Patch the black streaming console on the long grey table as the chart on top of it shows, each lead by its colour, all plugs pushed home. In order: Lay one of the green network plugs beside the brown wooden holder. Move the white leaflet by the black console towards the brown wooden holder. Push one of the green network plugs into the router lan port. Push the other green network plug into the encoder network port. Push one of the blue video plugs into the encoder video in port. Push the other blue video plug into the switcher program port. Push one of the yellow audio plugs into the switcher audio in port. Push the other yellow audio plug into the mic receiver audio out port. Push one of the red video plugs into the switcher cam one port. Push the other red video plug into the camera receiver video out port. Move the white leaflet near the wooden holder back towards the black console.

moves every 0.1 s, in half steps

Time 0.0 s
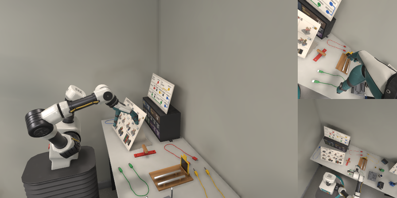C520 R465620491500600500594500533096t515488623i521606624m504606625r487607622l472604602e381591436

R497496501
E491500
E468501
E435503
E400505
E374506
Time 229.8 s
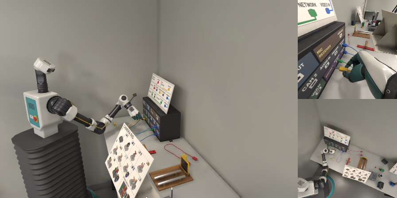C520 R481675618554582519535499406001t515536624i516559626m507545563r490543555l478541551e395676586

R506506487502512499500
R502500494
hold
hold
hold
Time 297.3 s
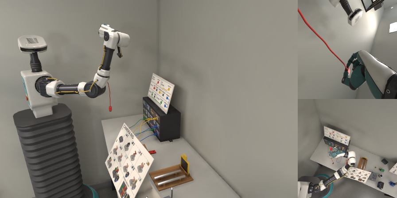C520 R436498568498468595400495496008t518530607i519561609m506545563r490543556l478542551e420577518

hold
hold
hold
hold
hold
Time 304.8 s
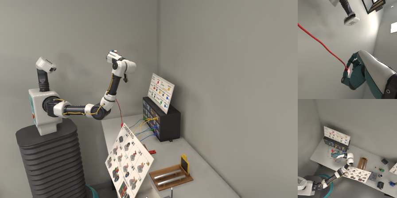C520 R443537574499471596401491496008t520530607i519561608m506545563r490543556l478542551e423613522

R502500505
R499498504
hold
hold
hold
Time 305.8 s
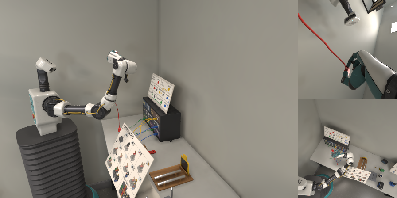C520 R443538574499472596401490496008t520530607i519561608m506545563r490543556l478542551e423613523

R495504502498500499500
R493516506494498498500
R490532509491498497500
R490544515487496495500
R487558519481496493500
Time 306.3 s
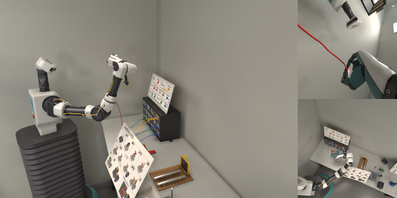C520 R442544576497478597400492495008t520530607i519561608m506545563r490543556l478542551e423616522

R485570522480496490500
R485576524478496490500
R483578522477494492500
R484570520479494492500
R485558518483496494500t500519490
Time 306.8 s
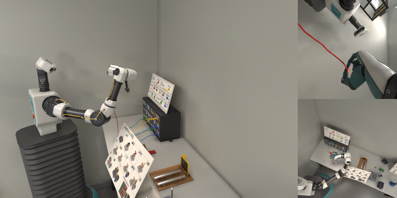C520 R439566582491497600400499491008t520530607i519561608m506545563r490543556l478542551e422624519

R488542515487496495500
R491530512490498498500
R494520511491500501500
R495512509493500502500
R495508507494500500500
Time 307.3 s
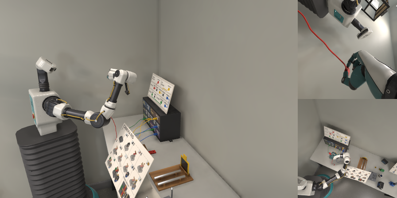C520 R438573585490505599400499490008t519530607i519561608m506545563r490543556l478542551e422627519

R495508507495500502500
R495508507495500502500
R496506505495502502500
R494506504494502500500
R493508506493500502500
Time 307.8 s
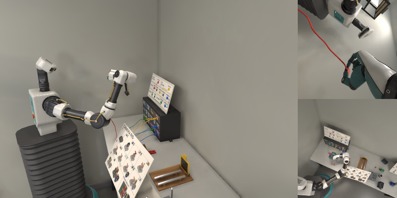C520 R438576586491510599400497492008t519530607i519561608m506545563r490543556l478542551e422628519

R495508507493500502500
R495508507
R495508507496502500500
R495508507495502502500
R493510512493500502500
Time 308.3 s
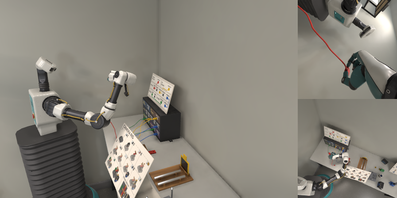C520 R438580588492514599400494493008t519530607i519561608m506545563r490543556l478542551e422629520

R492516521491500501500
R491524535490502498500
R490532550490502498500
R486540565489502496500
R484548577488504498500
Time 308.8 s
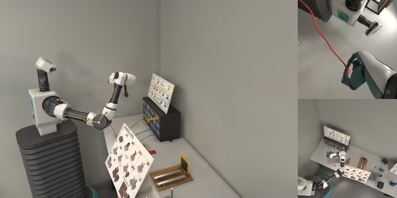C520 R436589600493523597400495494008t519530607i519561608m506545563r490543556l478542551e423634526

R482554589487506500500
R481562597489508502500
R484566601489508507500
R488570602489510513500
R490574601487512519500
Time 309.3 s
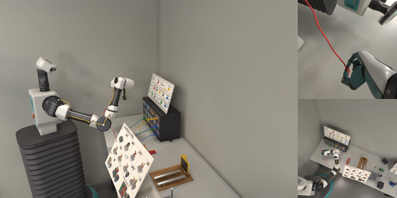C520 R433606625498533594401488502008t519530607i519561608m506545563r490543556l478542551e420647545

R494578598487514523500
R500582592486518527500
R509584584485522529500
R520586580483526528500
R529584572484530526500
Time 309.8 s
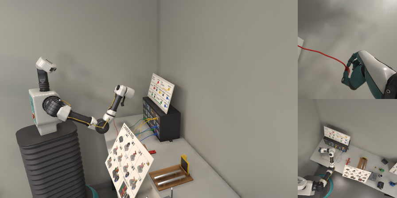C520 R436629647505546589408467522008t519530607i519561608m506545563r490543556l478542551e410661563

R541584562483536522500
R553584554480540518500
R563584543480544514500
R569584532479546509500
R571584520477546504500
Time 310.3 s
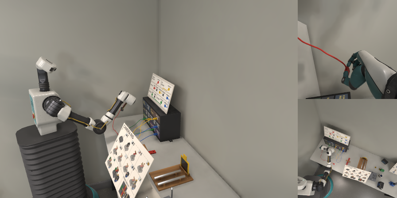C520 R452652658527562574428462558008t519530607i519561608m506545563r490543556l478542551e401668573

R569580511477546500500
R565576503475544497500
R561574497474542495500
R552564492474538490500
R545556487474536488500
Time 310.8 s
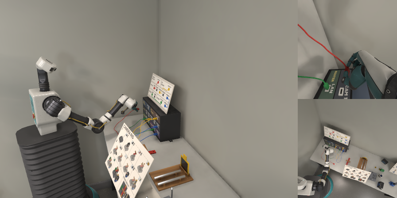C520 R469672657551573546453479586008t519530607i519561608m506545563r490543556l478542551e395670580

R538542484475530487500
R532530484477524487500
R522520487483520489500
R517514489486516491500
R510508491489510494500
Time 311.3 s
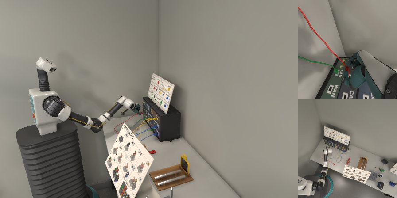C520 R476679653563574524468497595008t519530607i519561608m506545563r490543556l478542551e391670584

R505502493493506495500
R501500496497504497500
hold
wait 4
R498494499
hold
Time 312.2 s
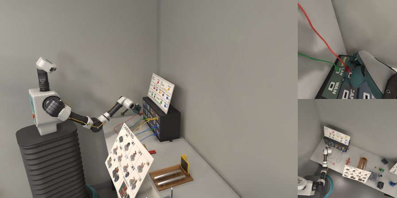C520 R477680652565573521470499595008t519530607i519561608m506545563r490543556l478542551e391670585

hold
hold
R501496503498500499500
R506496507
R511496510497500497500
R515498512495500496500
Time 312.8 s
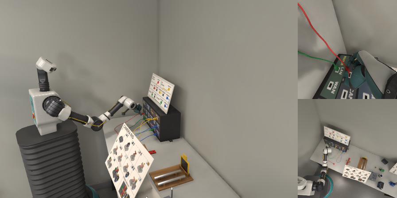C520 R479680654566573519470502595008t519530607i519561608m506545563r490543556l478542551e392668586

R515496512495500496500
R515494510497500497500
R512496509
R511496506499500497500
R506496502
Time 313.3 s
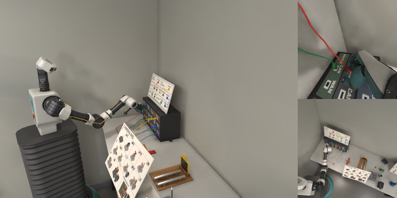C520 R483679656567572518470504595008t519530607i519561608m506545563r490543556l478542551e394664588

R504494501
R504496501
hold
hold
Rt500521489i504479486
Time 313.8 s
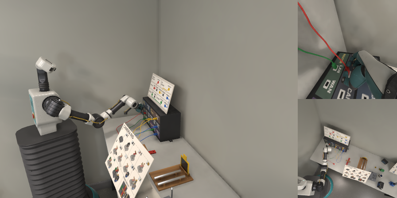C520 R483679656567572518470504595008t519530607i519561608m506545563r490543556l478542551e395663588

Rt500522488i504478485
R504496500500498500500t500522487
R506496500500496500500i505478484
R509494499501496498500
R509494499501496498500
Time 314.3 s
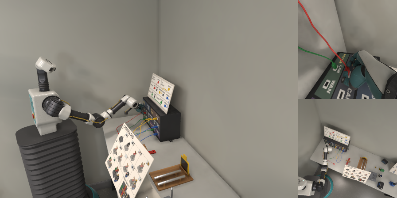C520 R484679656567572520467504594008t520530607i518561608m506545563r490543556l478542551e396662588

hold
R508496501500498500500
hold
hold
hold
R510494502501498498500
